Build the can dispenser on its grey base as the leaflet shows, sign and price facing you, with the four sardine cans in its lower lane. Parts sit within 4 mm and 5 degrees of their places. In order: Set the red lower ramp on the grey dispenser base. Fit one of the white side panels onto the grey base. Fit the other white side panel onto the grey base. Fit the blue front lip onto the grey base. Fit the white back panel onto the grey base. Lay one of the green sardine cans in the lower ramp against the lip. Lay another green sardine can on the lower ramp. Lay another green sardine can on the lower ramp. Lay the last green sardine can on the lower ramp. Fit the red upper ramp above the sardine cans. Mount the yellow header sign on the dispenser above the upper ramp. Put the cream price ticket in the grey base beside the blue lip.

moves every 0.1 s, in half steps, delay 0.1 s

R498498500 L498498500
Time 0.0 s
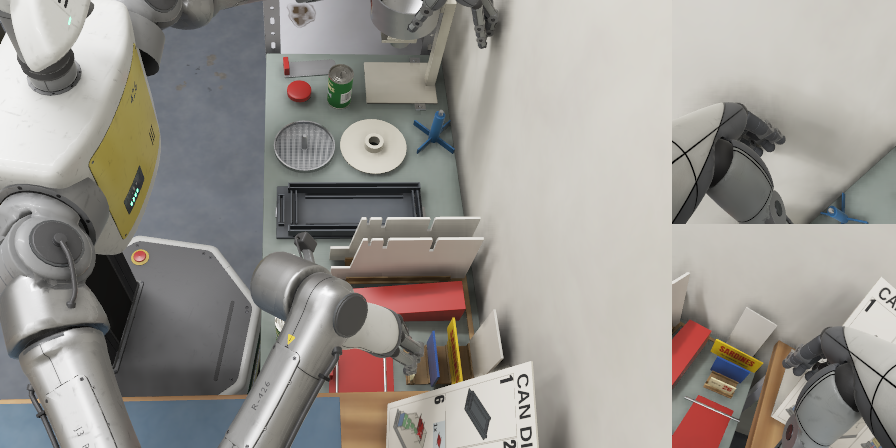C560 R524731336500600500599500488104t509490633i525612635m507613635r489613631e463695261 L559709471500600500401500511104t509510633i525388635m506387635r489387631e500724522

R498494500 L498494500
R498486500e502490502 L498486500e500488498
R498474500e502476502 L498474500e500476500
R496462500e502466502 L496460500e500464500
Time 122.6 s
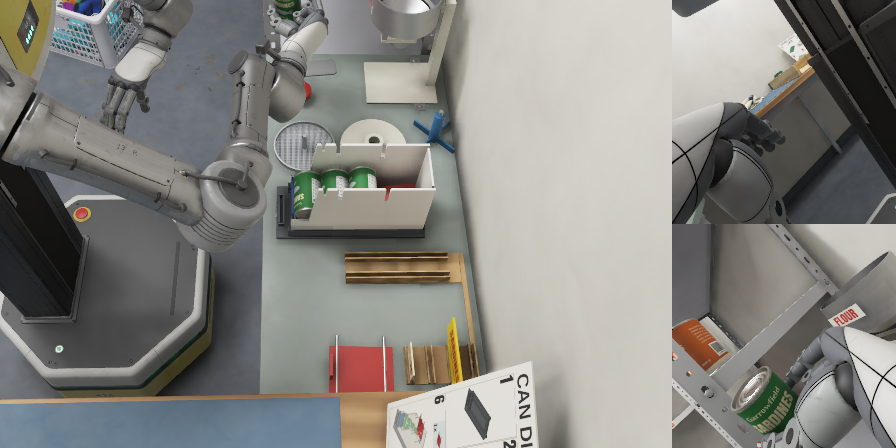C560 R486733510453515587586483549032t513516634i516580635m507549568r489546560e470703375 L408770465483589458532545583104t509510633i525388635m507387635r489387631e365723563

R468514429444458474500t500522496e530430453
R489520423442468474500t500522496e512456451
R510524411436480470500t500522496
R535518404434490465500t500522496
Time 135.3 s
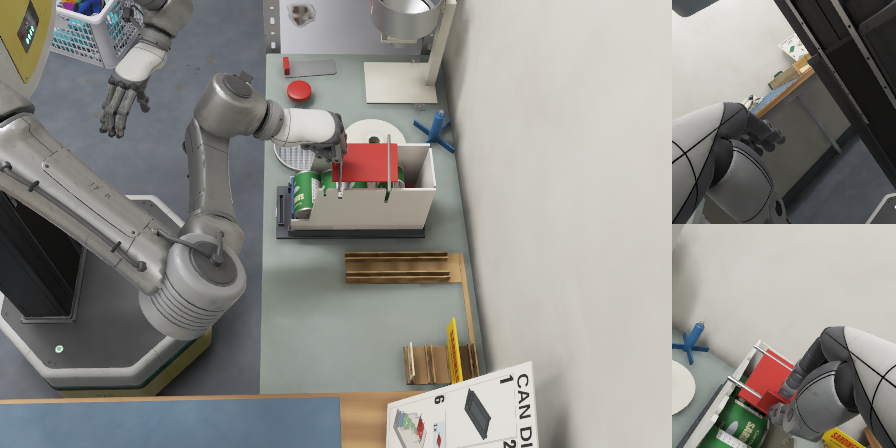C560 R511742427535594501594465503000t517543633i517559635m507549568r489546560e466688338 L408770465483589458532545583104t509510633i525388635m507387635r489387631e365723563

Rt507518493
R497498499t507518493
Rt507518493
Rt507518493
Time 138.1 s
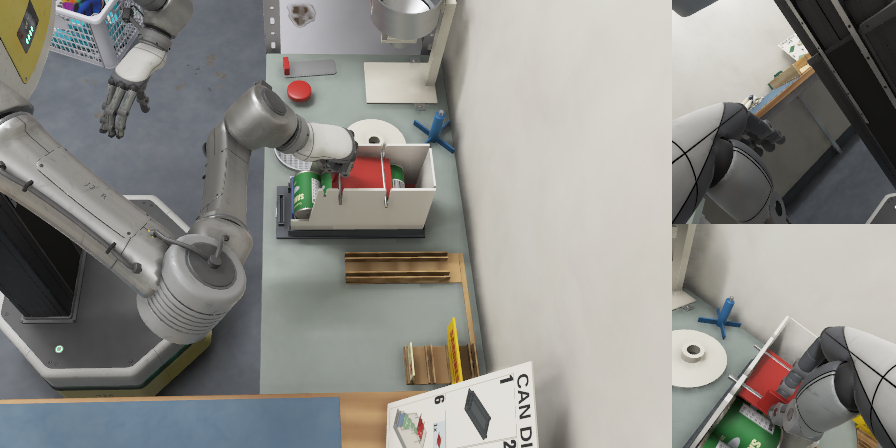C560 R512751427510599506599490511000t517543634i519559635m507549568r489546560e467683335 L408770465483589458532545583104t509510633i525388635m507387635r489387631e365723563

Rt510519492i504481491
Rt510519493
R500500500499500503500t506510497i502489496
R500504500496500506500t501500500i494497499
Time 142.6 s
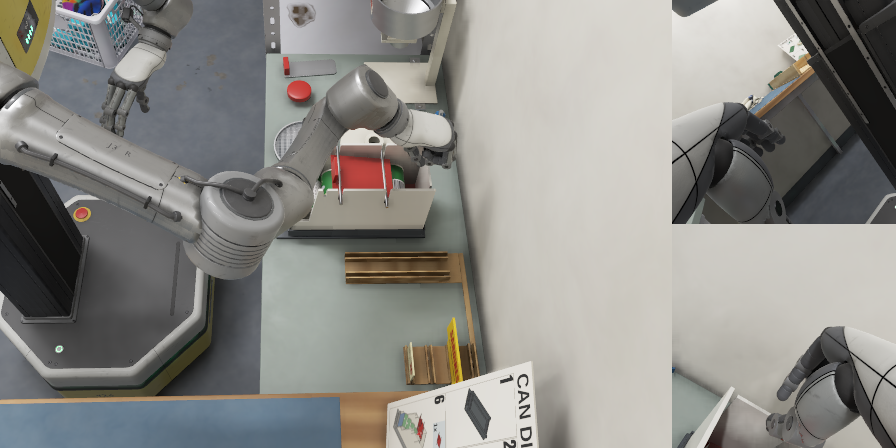C560 R555745429517598500598483499007t516534634i516568635m507547580r489543571e478676354 L408770465483589458532545583104t509510633i525388635m507387635r489387631e365723563

R502484452499500504500
R508486416500500506500
R511494391501500508500e480472433
R518504374501500508500e475472430
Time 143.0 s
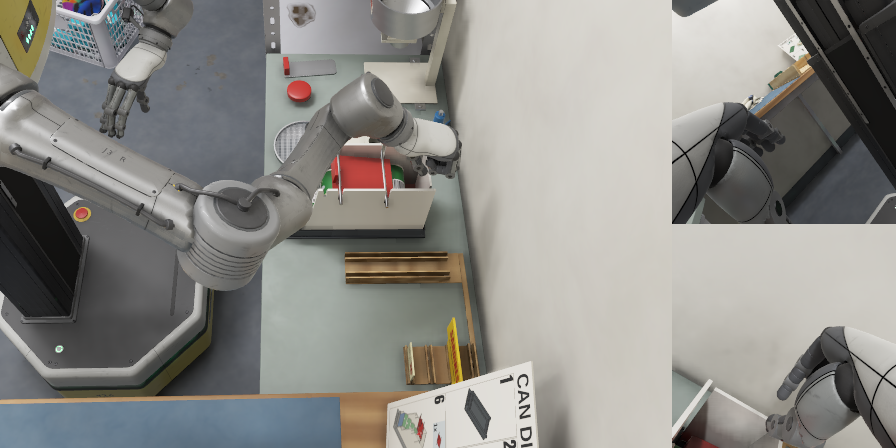C560 R556743417514599500599486499009t516533634i517568635m507547580r489543571e475672343 L408770465483589458532545583104t509510633i525388635m507387635r489387631e365723563

R519510372500500506500e472476436
R521520371500500506500e471486445
R524526372500500506500e473494455
R525532376500500506500e477498466
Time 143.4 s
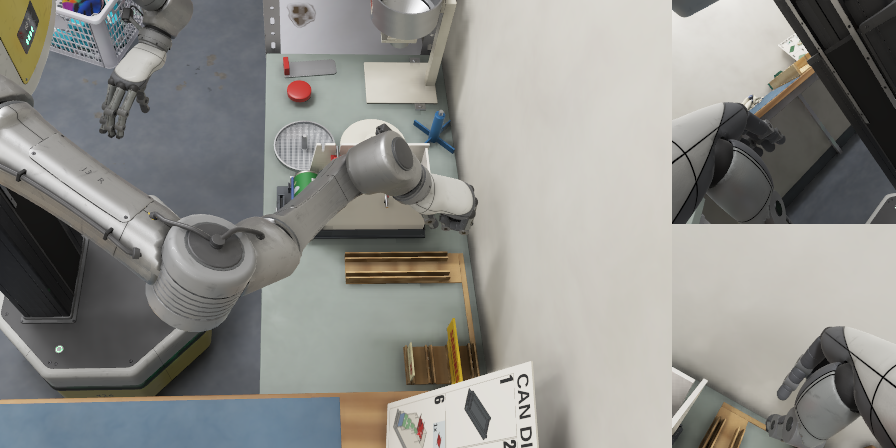C560 R560745394510600500600490499009t516533634i517568635m507547580r489543571e471668333 L408770465483589458532545583104t509510633i525388635m507387635r489387631e365723563

R524538378499500504500e483502476
R524544380499500504500e489508487
R526550384e496516499
R524554397499500503500
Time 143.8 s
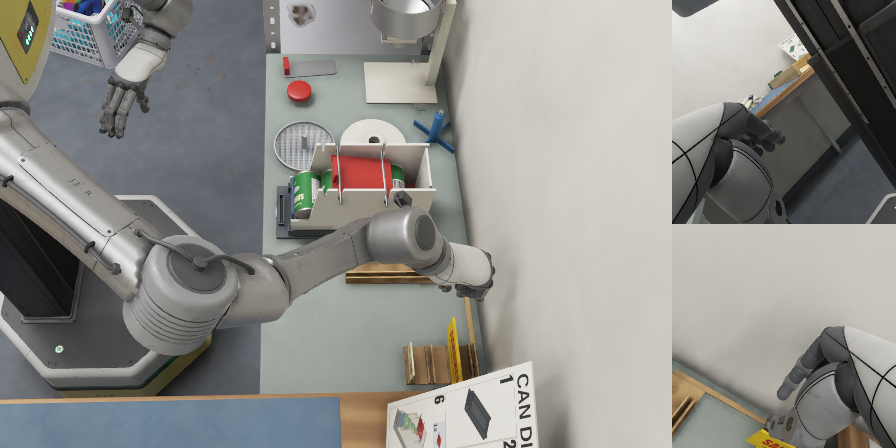C560 R565754368505600500600495500009t516533634i517568635m507547580r489543571e467668327 L408770465483589458532545583104t509510633i525388635m507387635r489387631e365723563

R520556416499502503500
R512550446499502503500
R504538477
R499520496
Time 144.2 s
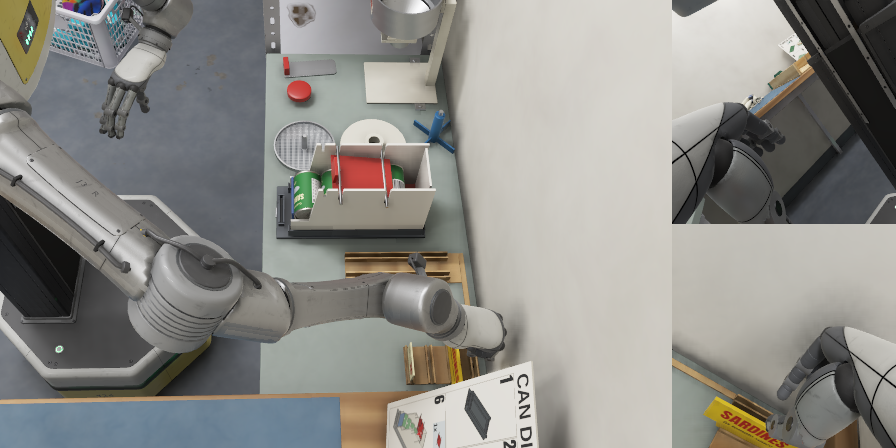C560 R570765350502600500600498499009t516533634i517568635m507547580r489543571e467673330 L408770465483589458532545583104t509510633i525388635m507387635r489387631e365723563

hold
hold
hold
R498498501
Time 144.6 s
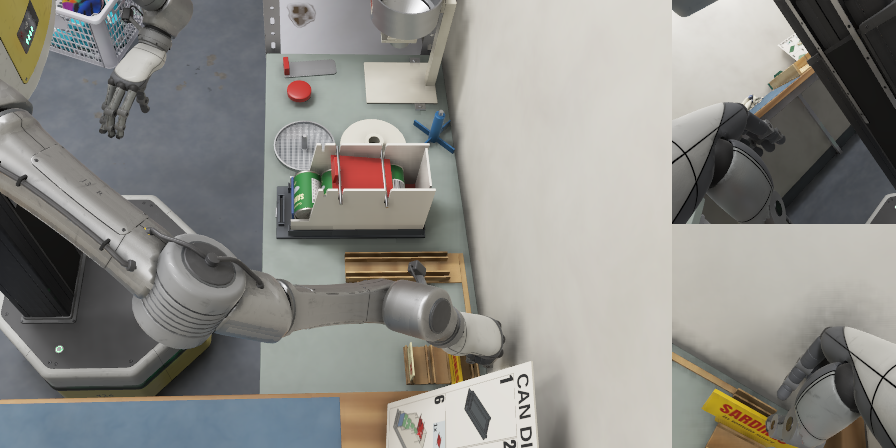C560 R570768349503600500600497499009t516533634i517568635m507547580r489543571e468675332 L408770465483589458532545583104t509510633i525388635m507387635r489387631e365723563

hold
R494504502499498496500
R486514503500498487500
R482526502501500485500
R485534501500500489500
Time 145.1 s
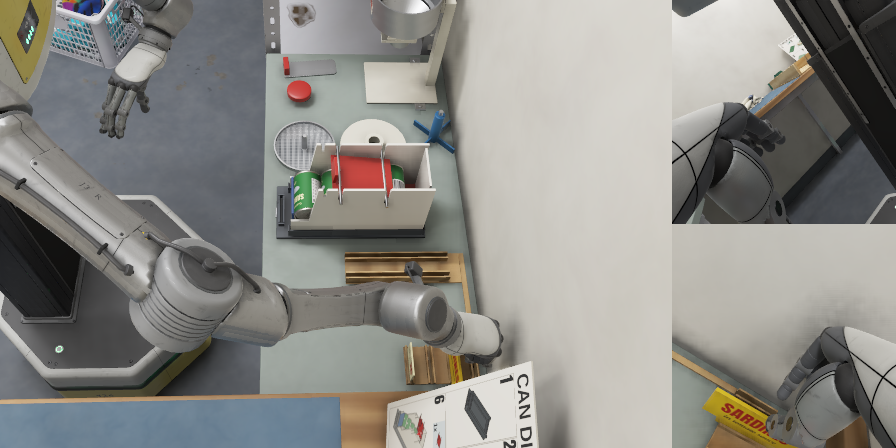C560 R570770349506600499600494500009t516533634i517568635m507547580r489543571e465679330 L408770465483589458532545583104t509510633i525388635m507387635r489387631e365723563

R492532503t500503500i500497500
R496526501t500504500i500495500
R499516503
Rt501504500i501495500
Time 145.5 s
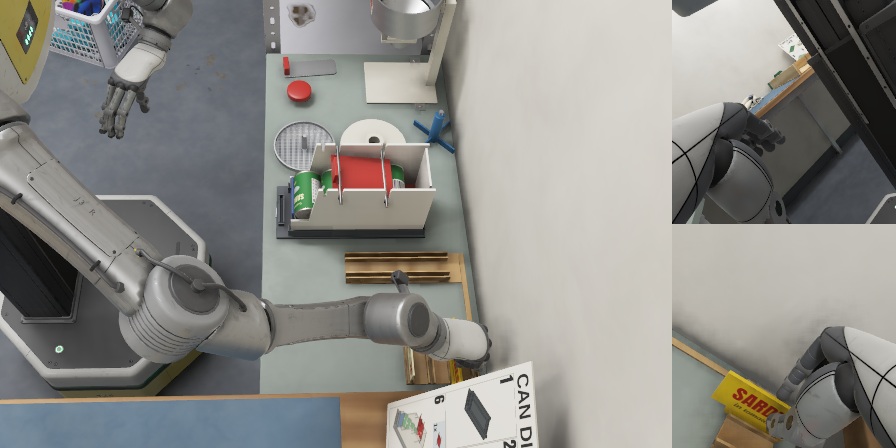C560 R568776350511599499599489500006t516535634i517566636m507547580r489543571e462687331 L408770465483589458532545583104t509510633i525388635m507387635r489387631e365723563

Ri501495500
Rt501503500i501495500
Rt500503500i500495500
Rt500503501i500495500
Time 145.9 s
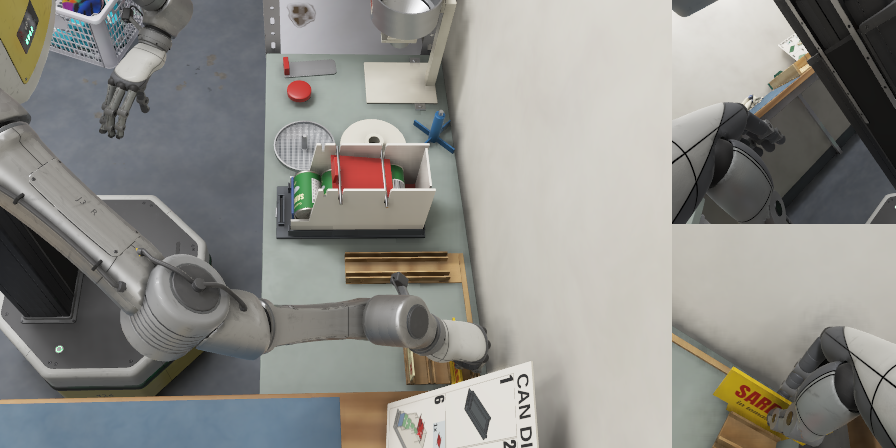C560 R568777349511599500599489500000t517539634i518560636m507547580r489543571e462688331 L408770465483589458532545583104t509510633i525388635m507387635r489387631e365723563

Rt500503501
Rt500502499i501496498
Rt501508496i502491496m500500498r500500498
Rt501514494i502486494m500500496r500500497
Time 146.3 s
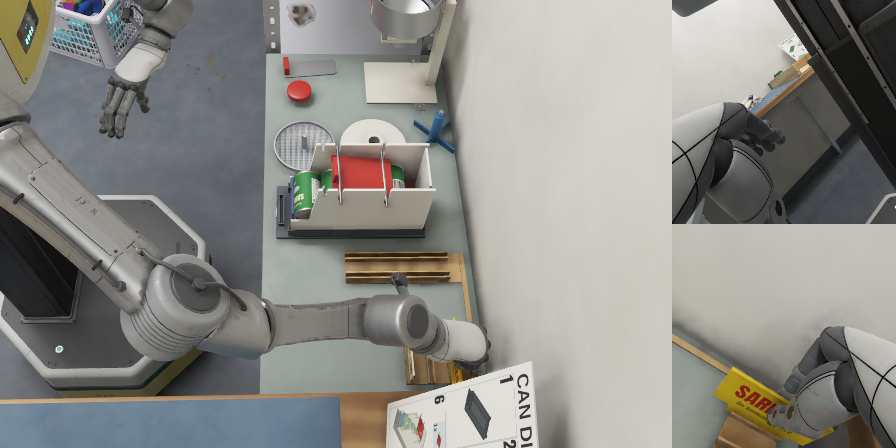C560 R568777349511599500599489500000t517540635i518557636m507547580r489543571e462688331 L408770465483589458532545583104t509510633i525388635m507387635r489387631e365723563

Rt501514495i502487495r500500497
Rt501513495m500500497r500500497
Rt501513495m500500497r500500497
R497496503t501513495m500500497r500500497
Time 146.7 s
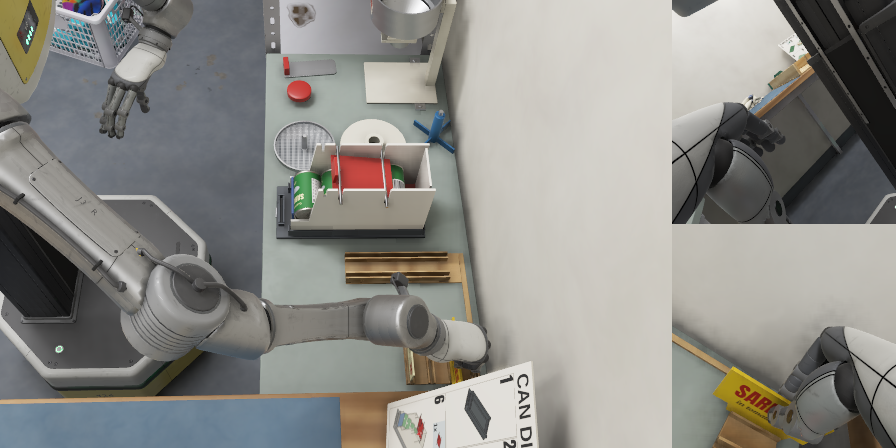C560 R568777349511599500599489500000t517541634i518556635m507547576r489543568e462688332 L408770465483589458532545583104t509510633i525388635m507387635r489387631e365723563

Rt501513496m500500497r500501497
Rt501513496m500500497r500501497
Rt501513496m500500497r500501497
Rt501513495m500500497r500501497
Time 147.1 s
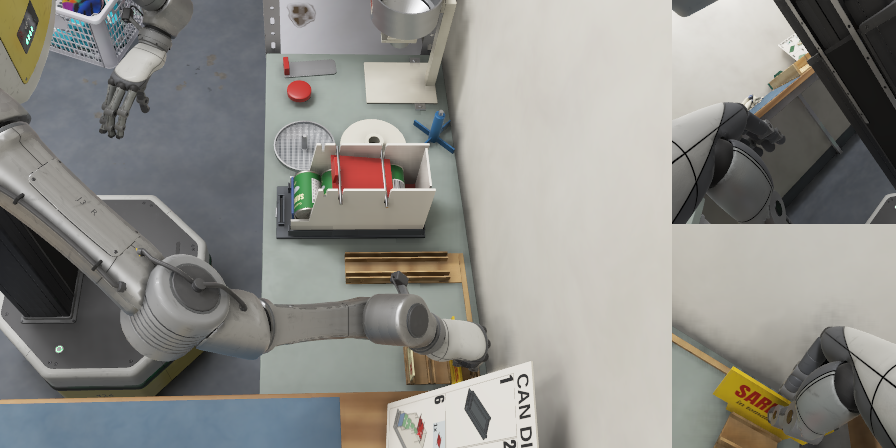C560 R568777350511599500599489500000t517541634i518556635m507548572r489544564e462688331 L408770465483589458532545583104t509510633i525388635m507387635r489387631e365723563

R498494501t501513495m500500497
R498482501t501513495m500501498r500501499
R496466501t501513495m500501498r500502499
R487454511t501513495
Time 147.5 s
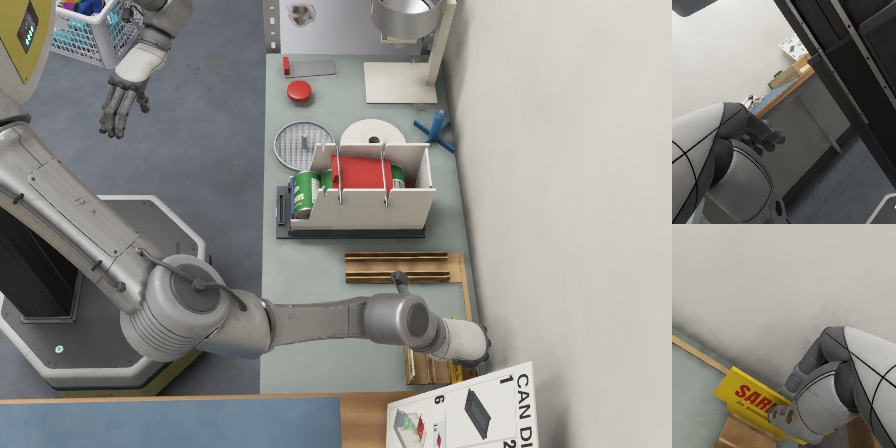C560 R568776350511599499599489500000t517541634i518556635m507548569r489545561e462687331 L408770465483589458532545583104t509510633i525388635m507387635r489387631e365723563

R477446525502500499500t501513495e492462467
R463434545t501513495e487458460
R449422563502502499500t501513495e485456459
R438420576t501513496e484456463
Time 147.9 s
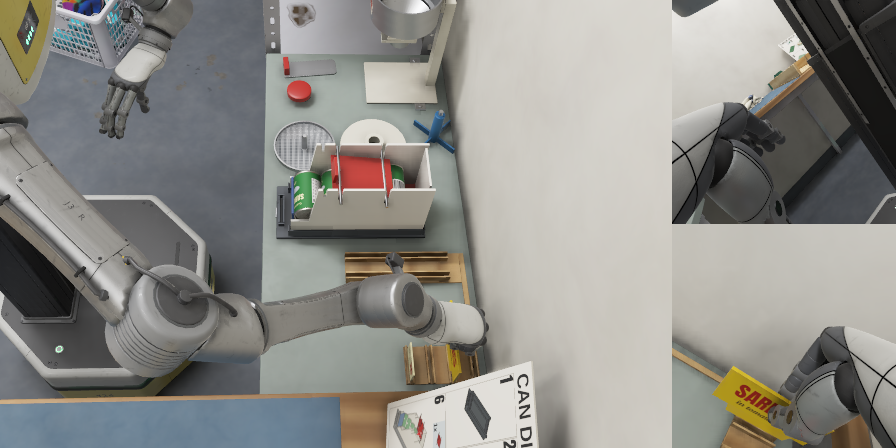C560 R564765355511599500599489500000t517541633i518556635m507549568r489547560e459680323 L408770465483589458532545583104t509510633i525388635m507387635r489387631e365723563

R434422582502500499500t501513496e487458471
R430428587503500501500t501513495
R429432590t501514495
R427438593t501514495
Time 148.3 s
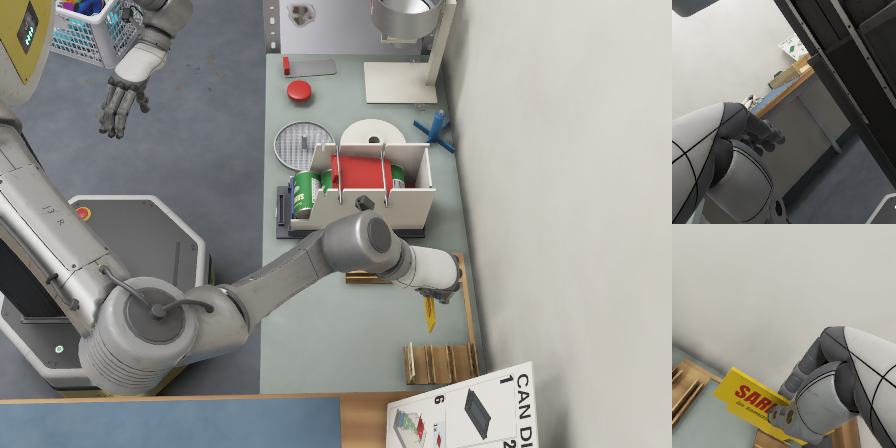C560 R551750371513599501599487499000t517541634i518556635m507549568r489547560e456672316 L408770465483589458532545583104t509510633i525388635m507387635r489387631e365723563

R425444593t501513495
R424450596t501513495e518490515
R423454598t501513495e526494525
R422460601t501513495e532502535
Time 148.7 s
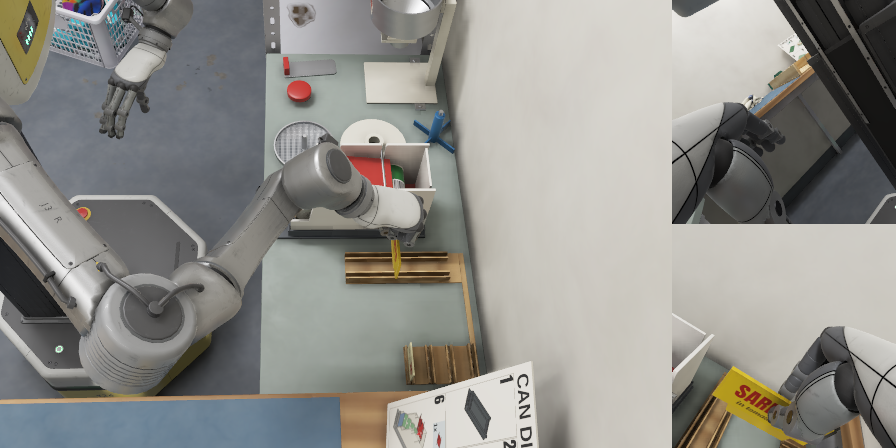C560 R534737393513599501599488498000t517541633i518556635m507549568r489547560e459669318 L408770465483589458532545583104t509510633i525388635m507387635r489387631e365723563

R420468602t501513495e535514545
R418476602499498503500t501513495e540522558
R420484602t501513496e544526567
R429496590497498503500t501513496e541528570
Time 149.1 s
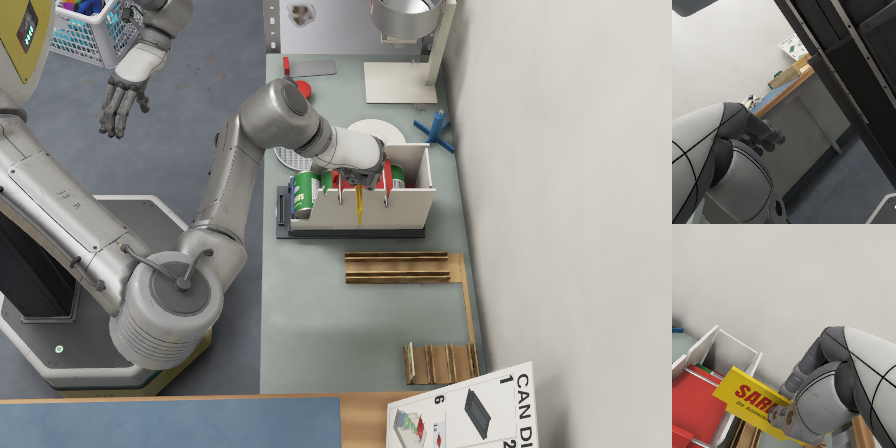C560 R520731411512599501599488499000t517541633i518556635m507549568r489547560e464671325 L408770465483589458532545583104t509510633i525388635m507387635r489387631e365723563

R440508575t501513496e532530565
R462518548t501514495
R480524520t501514495
R492516503t501514495
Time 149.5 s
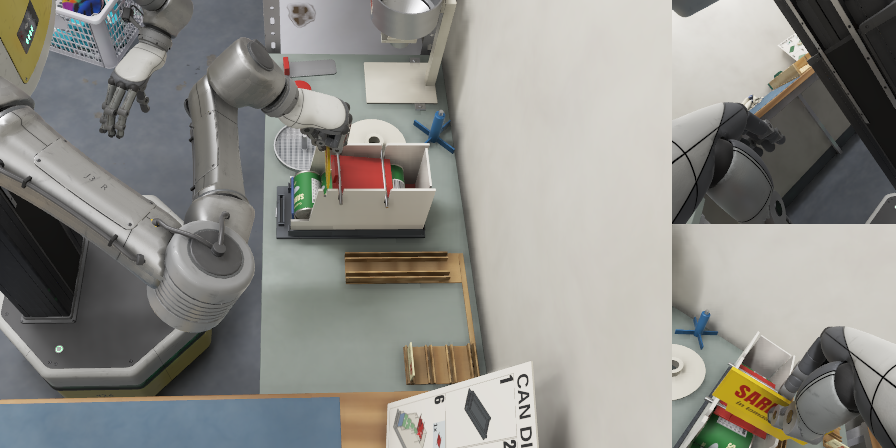C560 R508732426511599500599489500000t517541634i518556635m507549568r489547560e470677337 L408770465483589458532545583104t509510633i525388635m507387635r489387631e365723563

Rt501514495
Rt501514495
Rt501514495
Rt501514495
Rt501514495
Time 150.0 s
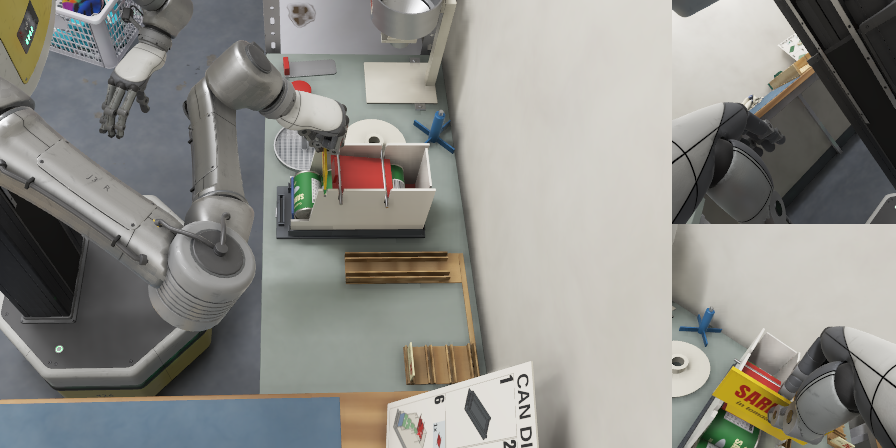C560 R508734427511599500599489500000t517541634i518556635m507549568r489547560e470679338 L408770465483589458532545583104t509510633i525388635m507387635r489387631e365723563

R499500498t501514495
Rt501514495
Rt501514495
Rt501514495
Rt501514495
Rt501514495
R497502499
R499508498
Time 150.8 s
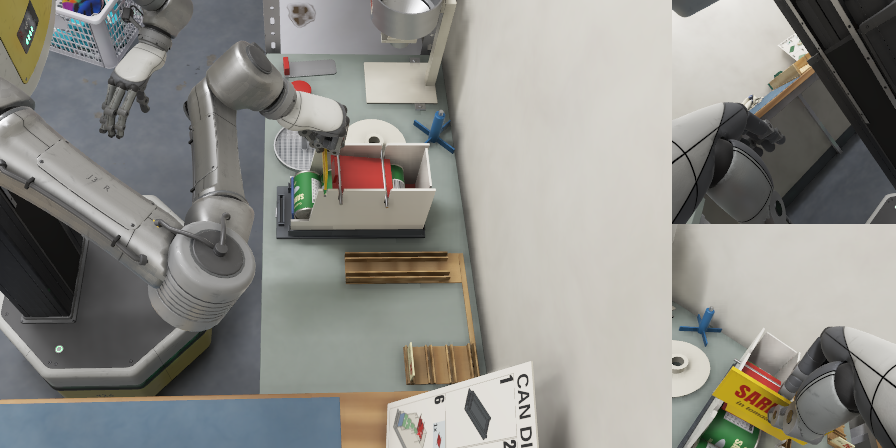C560 R508735427511599500599489500000t517541634i518556635m507549568r489547560e470679338 L408770465483589458532545583104t509510633i525388635m507387635r489387631e365723563

R499514498
R500518500
R500520500
R497520499
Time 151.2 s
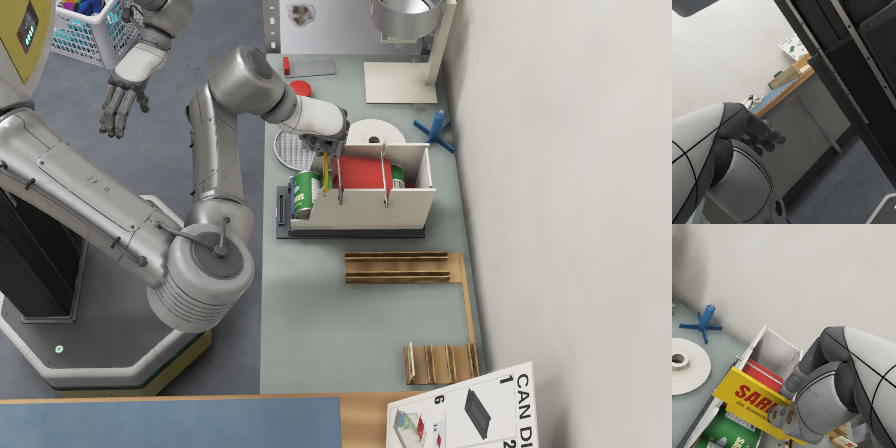C560 R508738426511599500599489500000t517541634i518556635m507549568r489547560e469681338 L408770465483589458532545583104t509510633i525388635m507387635r489387631e365723563

R497518499
R497518499
R499514498
hold
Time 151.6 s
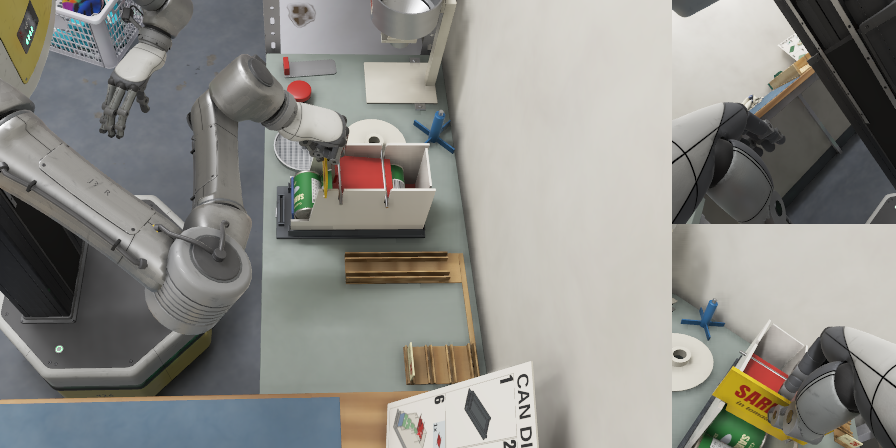C560 R508742426511599500599489500000t517541634i518556635m507549568r489547560e468684338 L408770465483589458532545583104t509510633i525388635m507387635r489387631e365723563

hold
hold
R498506501t501507498i501494498e502500506
R498514501t500499500i500499500e501502504
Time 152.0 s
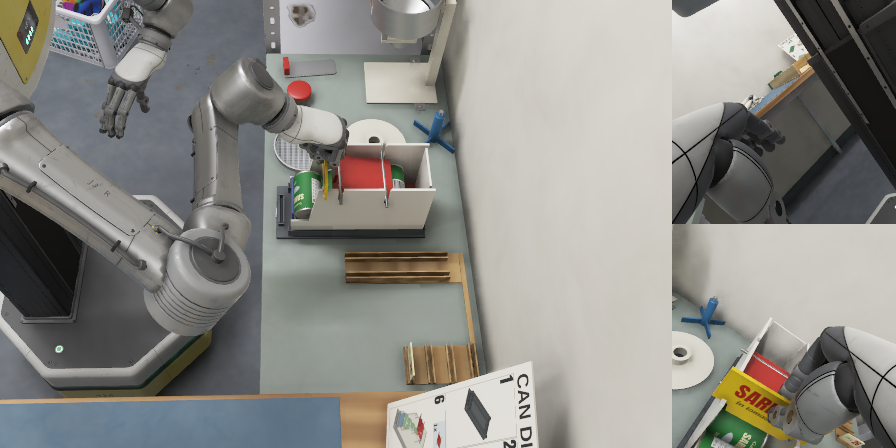C560 R508743426511599500599489500000t517541634i518556635m507549568r489547560e468684338 L408770465483589458532545583104t509510633i525388635m507387635r489387631e365723563

R497512499i500501500
hold
R497498499t500500499i500501500
Rt500499500i500501500
Rt499495500i499506500m500500501
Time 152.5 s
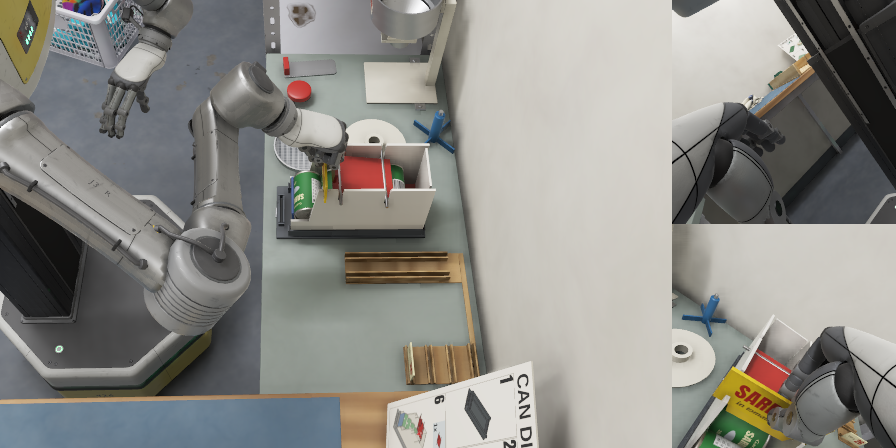C560 R508745426511599500599489500000t517539634i518558635m507549568r489547560e468685339 L408770465483589458532545583104t509510633i525388635m507387635r489387631e365723563

Rt499492500i499511499m500500502r500498505
Rt499493500i499510500m500499508
Rt499497500m500499505r500499506
R497492499t500500501m500499507r500499506
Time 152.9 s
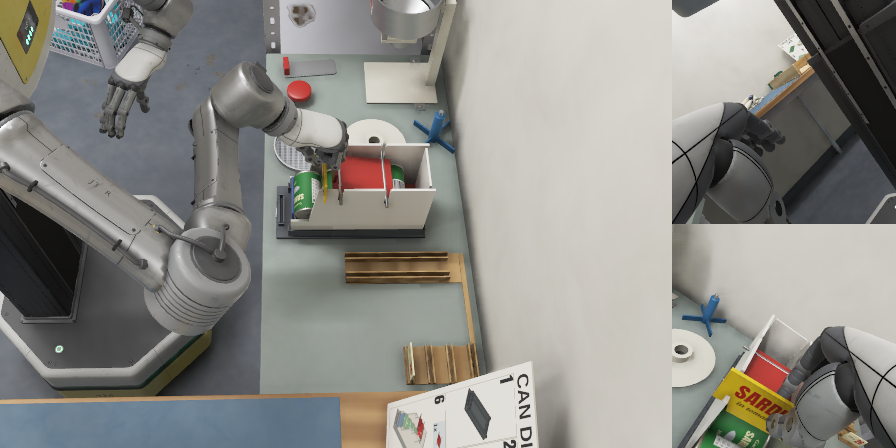C560 R508745426511599500599489500009t516532634i517566635m507548571r489545564e468685339 L408770465483589458532545583104t509510633i525388635m507387635r489387631e365723563

R497474499m500500506r500499505
R499454496t499498500i499503500r500499504
R502442489498492494500t499494500i499507500r500499502
R509446471496480489500t499491500i500510500m500500501e492452456
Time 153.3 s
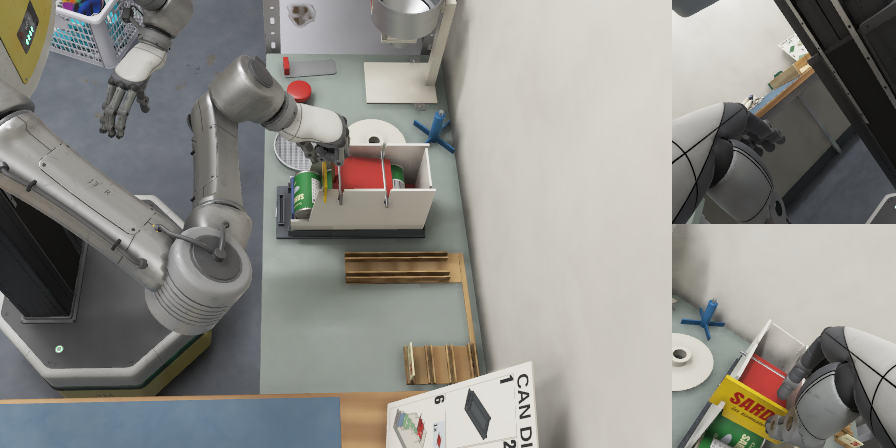C560 R508740426511599500599489500011t515531634i517569635m507547579r489544570e469683338 L408770465483589458532545583104t509510633i525388635m507387635r489387631e365723563

R524468438494464477500t498489500i500511500e463448418
R538496405491452469500t498489500i500511500e434450390
R544524386487448471500t498489500i499511500
R549542382484448474500t498489500i500511500
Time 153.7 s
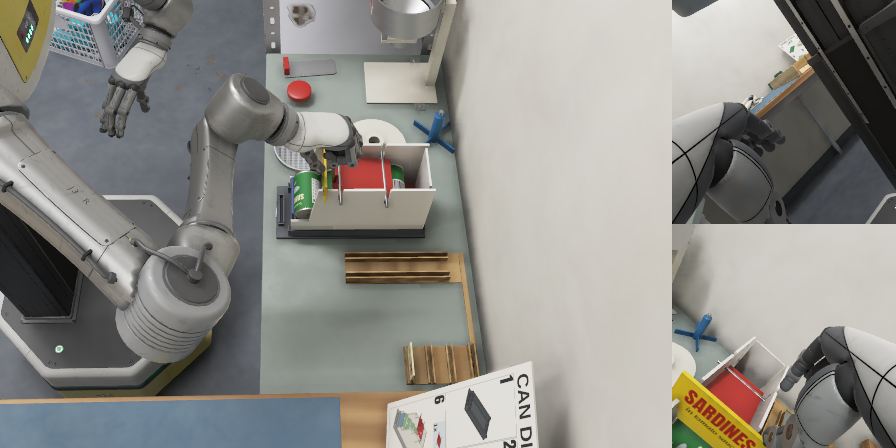C560 R514733415525597499594475523029t513520634i516582635m507547580r489543571e462673323 L408770465483589458532545583104t509510633i525388635m507387635r489387631e365723563

R549554384482448479500i500508500
R550560386479448482500e438492448
R551562390476450487500
R551566390475450494500
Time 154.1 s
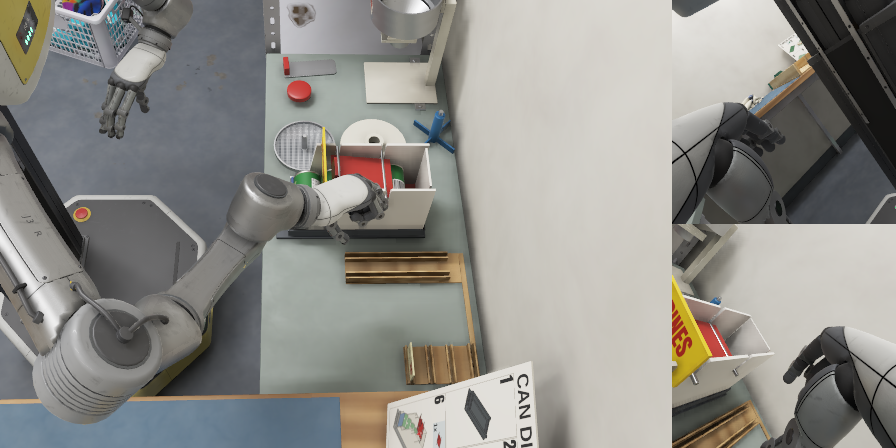C560 R527745389542591499571468563045t512509634i516593635m507547580r489543571e445669306 L408770465483589458532545583104t509510633i525388635m507387635r489387631e365723563

R552570392474450499500
R552572392473450501500
R551574396472448506500
R550574403472444510500
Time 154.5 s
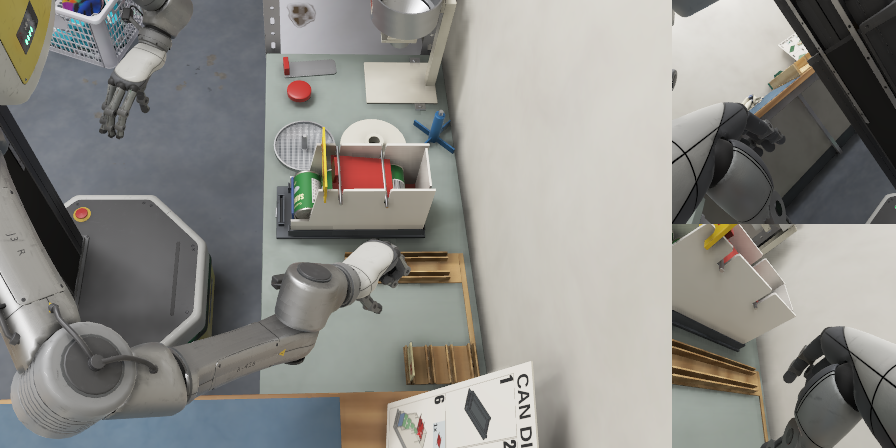C560 R537757369544590497546480586045t512509634i516593635m507547580r489543571e440678306 L408770465483589458532545583104t509510633i525388635m507387635r489387631e365723563

R546572417473442512500
R540564434476448511500
R525548463483464506500
R510530488491482503500
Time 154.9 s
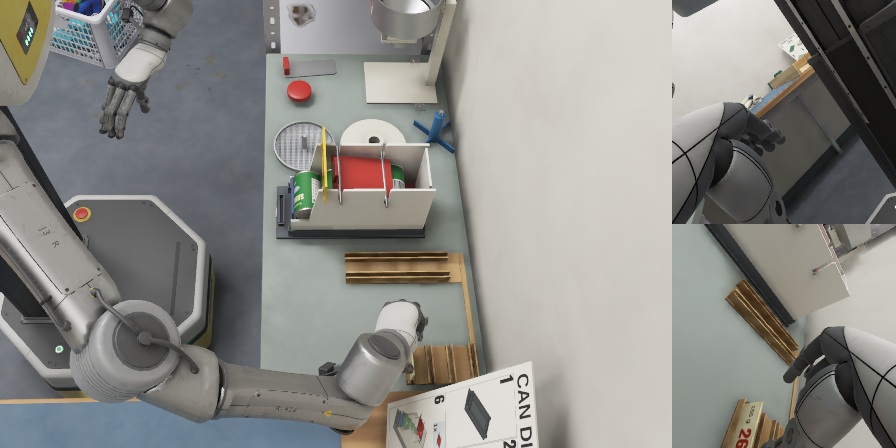C560 R547774350538592498505500600045t512509634i516593635m507547580r489543571e454691324 L409770465483589458532545583104t509510633i525388635m507387635r489387631e365723563

R501512497494492502500
R498502501
hold
hold
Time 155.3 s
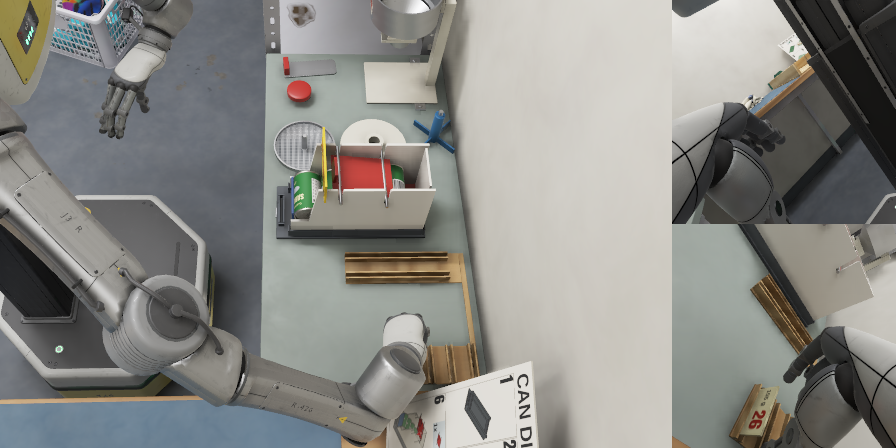C560 R548777349538593497499503600045t512509634i516593635m507547580r489543571e456692327 L408770465483589458532545583104t509510633i525388635m507387635r489387631e365723563

hold
hold
R499496503
R499496503
hold
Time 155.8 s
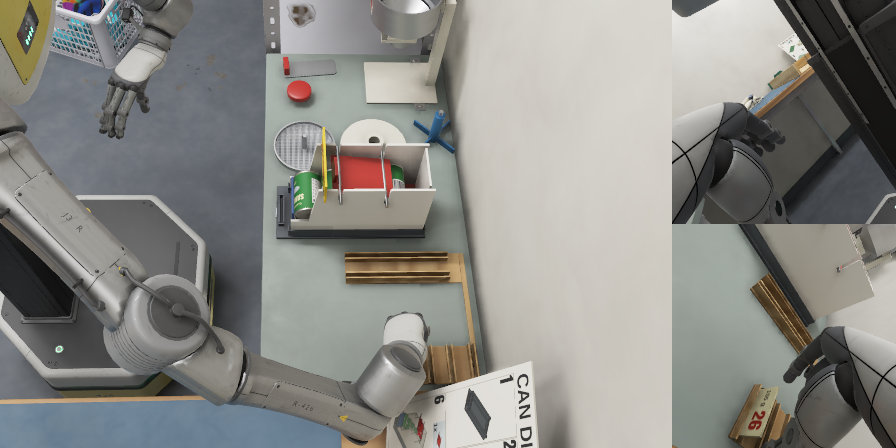C560 R548777349538593497499503600045t512509634i516593635m507547580r489543571e456692327 L408770465483589458532545583104t509510633i525388635m507387635r489387631e365723563

hold
R497504503499502498500
R497510503
R496512501
R498512501
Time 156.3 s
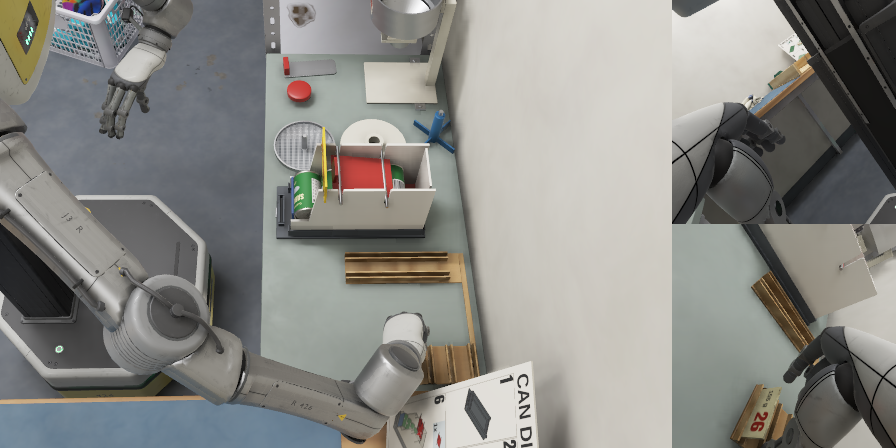C560 R548779349538592497500504600045t512509634i516593635m507547580r489543571e456693328 L408770465483589458532545583104t509510633i525388635m507387635r489387631e365723563

R497514499
R498514501t500498500i500498500
R498512501t500501500i500495500
R500510500
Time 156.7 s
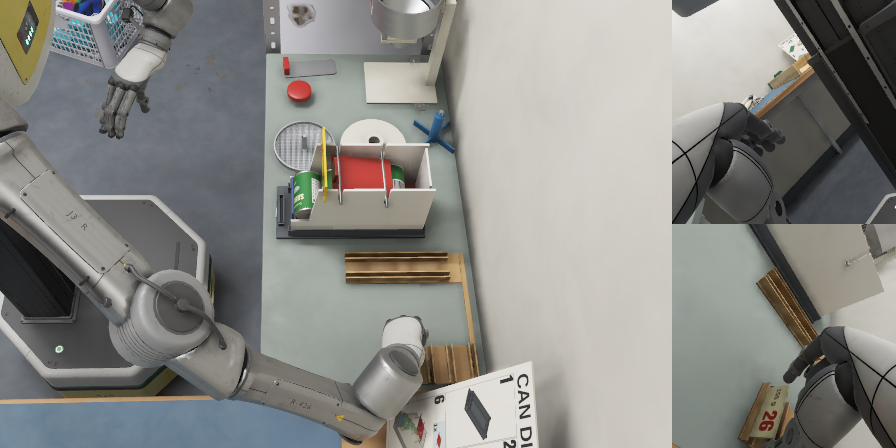C560 R548782349538592497500503600046t512508634i516592635m507547580r489543571e457695331 L408770465483589458532545583104t509510633i525388635m507387635r489387631e365723563

R498506501i500495500
Ri500495500
Rt500501500i500495500
Ri500495500
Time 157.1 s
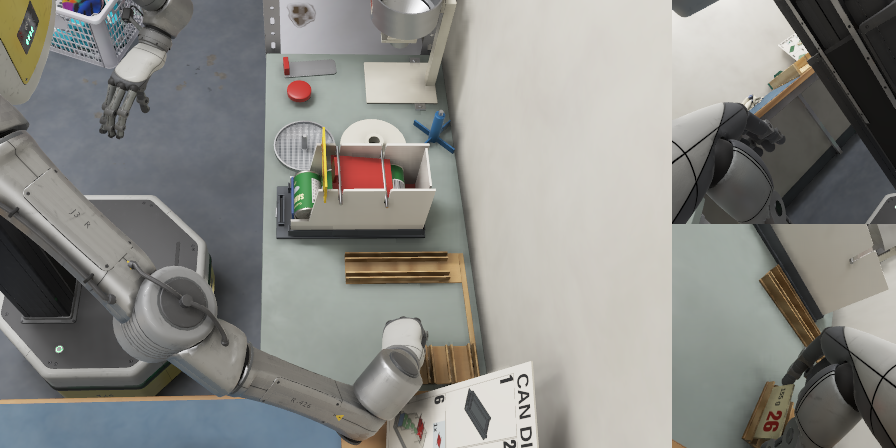C560 R548784349538592497500504600041t512509634i516586635m507547580r489543571e457697333 L408770465483589458532545583104t509510633i525388635m507387635r489387631e365723563

Ri500495500
Rt499498500i500499500
Rt500503500i501496500m500500499r500500499
Rt500507499i501494499m500500496r500500497
